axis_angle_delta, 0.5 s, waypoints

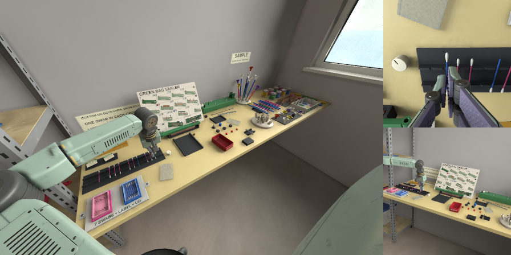R 735 -106 54, 23 0 -97, 0 100 0, 1. Base. Camera 231 -45 557, 69 -41 -59, -51 -86 0

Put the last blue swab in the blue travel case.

position: -8.4 11.3 0.0; rotation: 0.04 1.00 -0.01 6.5; gripper: 0.0
base: 0.0 0.0 0.0
